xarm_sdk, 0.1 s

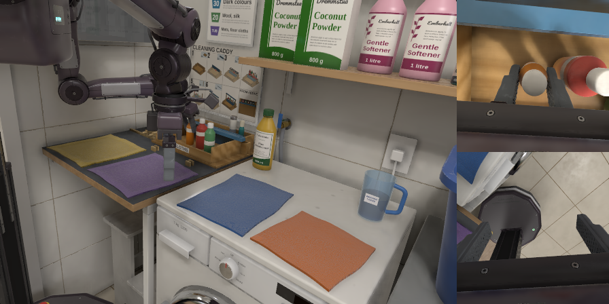R 384 -222 1044, 0 0 -100, 0 -100 0, 110. L 489 418 933, 29 24 -93, 64 -77 0, 32. Base. Camera 367 -879 1321, 21 91 -35, 98 -19 8
right.set_servo_cartesian([384.3, -222.4, 1044.2, -179.9, 0.2, 0.0])
right.set_gripper_position(850)
left.set_servo_cartesian([489.3, 417.5, 933.3, 180.0, -22.2, 39.5])
left.set_gripper_position(251)
base.move(0.0, 0.0, 0.0)

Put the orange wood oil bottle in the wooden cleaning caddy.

right.set_servo_cartesian([384.5, -222.4, 1044.2, -179.9, 0.1, 0.0])
left.set_servo_cartesian([489.2, 418.2, 949.0, 179.9, -22.2, 39.6])
left.set_gripper_position(232)
